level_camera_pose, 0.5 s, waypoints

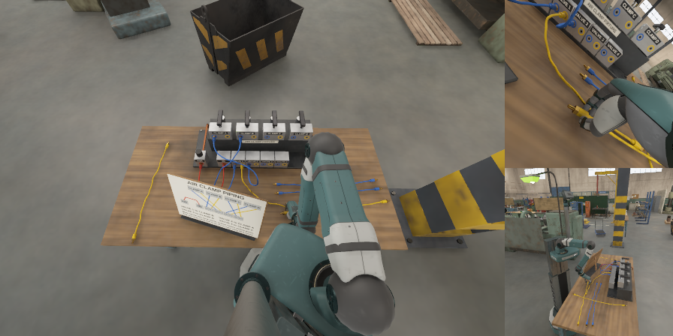R 183 968 233, -5 100 0, 4 0 100, 10, tips 15 37 121, 21 62 124, 4 62 123. Base. Head 34 63. Camera 1811, 0 89 45, 100 0 0
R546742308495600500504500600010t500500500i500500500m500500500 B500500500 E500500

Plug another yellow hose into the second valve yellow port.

R537728324479594474522531593000t502515495i500487496m500495499
